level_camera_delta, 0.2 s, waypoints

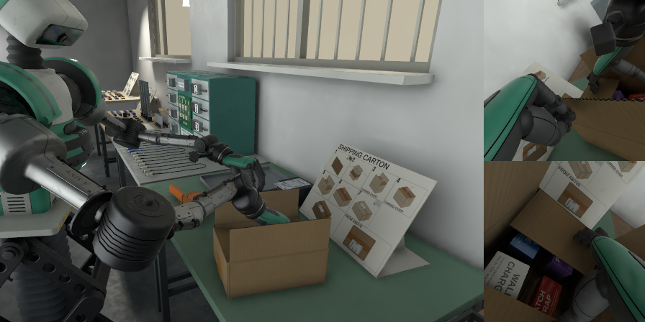R 90 492 750, 2 100 0, 97 -2 25, 96, tips 15 -37 106, 21 129 107, 4 132 107, -13 131 104, -30 124 85. L 43 392 895, 42 87 -26, -75 50 44, 0, tips 13 -43 122, 23 -48 125, 3 -50 125, -13 -51 122, -28 -53 110. Base. Camera 574, 0 31 95, 100 -1 0

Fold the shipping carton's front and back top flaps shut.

R499506499499500502500t500501501i500501500m501493504r500499501l500501498 L502501496500500500501t501501500i501499500m500500500 B500500500
